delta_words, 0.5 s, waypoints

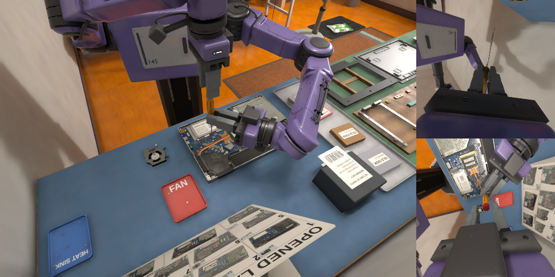R -10 305 390, 0 100 0, 37 0 -93, 32. L -4 397 387, -92 0 40, -40 0 -92, 15. Base. Camera 1390, -3 78 62, 100 4 0

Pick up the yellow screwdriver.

R down 58 tipaway 0 L right 0 close 15 B500500500
